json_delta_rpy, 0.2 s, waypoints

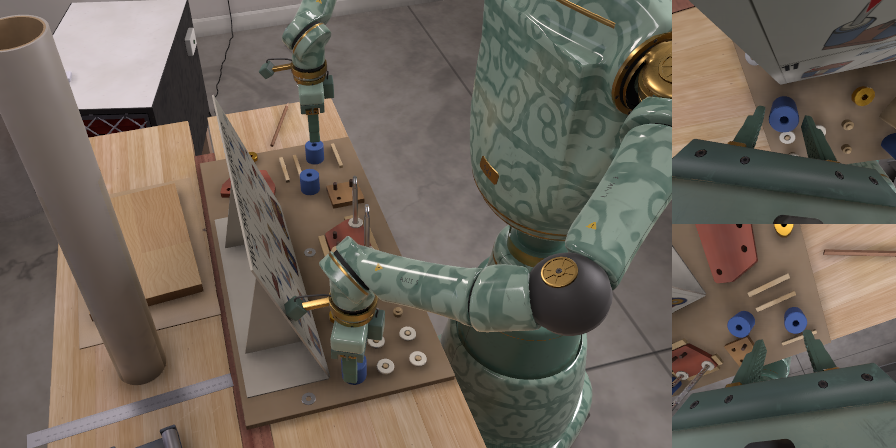R 367 -325 114, -1 0 -100, -26 -97 1, 52. L 475 202 55, 1 0 -100, -50 -87 -1, 52. Base. Camera 679 791 959, -21 -68 -70, -94 33 -3

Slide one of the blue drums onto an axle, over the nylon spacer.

{"right": {"position": {"x": -0.1, "y": -0.2, "z": -0.1}}, "left": {"position": {"x": -0.6, "y": 0.3, "z": -0.4}, "grip": 0.11}}
